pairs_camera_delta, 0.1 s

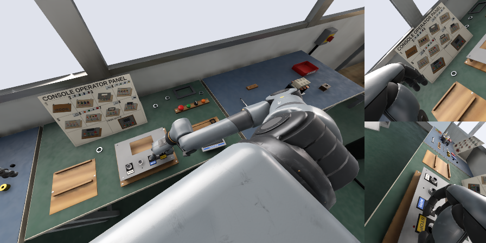R -97 169 658, 0 55 83, -97 18 -13, 15, tips 17 24 108, 26 67 109, 6 45 64, -13 42 57. L -528 205 378, 1 54 84, 12 83 -54, 85, tips 17 4 123, 28 -98 125, 6 -98 124, -13 -41 67. Base. Head -33 57. Camera 716, 0 -54 -84

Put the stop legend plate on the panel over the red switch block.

R: position x=+1 y=+1 z=+1 rotation rx=-0.2 ry=-0.1 rz=+0.0 grip=-15 thumb thumb_x=+0 thumb_y=+4 thumb_z=-2 index index_x=-1 index_y=-7 index_z=-3 middle middle_x=+0 middle_y=+0 middle_z=+0 ring ring_x=+0 ring_y=-1 ring_z=+1 | L: position x=+0 y=+0 z=+0 grip=+1 thumb thumb_x=+0 thumb_y=+0 thumb_z=+0 index index_x=+0 index_y=-1 index_z=+0 middle middle_x=+0 middle_y=+0 middle_z=+0 ring ring_x=+0 ring_y=+0 ring_z=+0 | base forward=+0 left=+0 turn_left=+0.0 | head pan=+0.1 tilt=+0.0
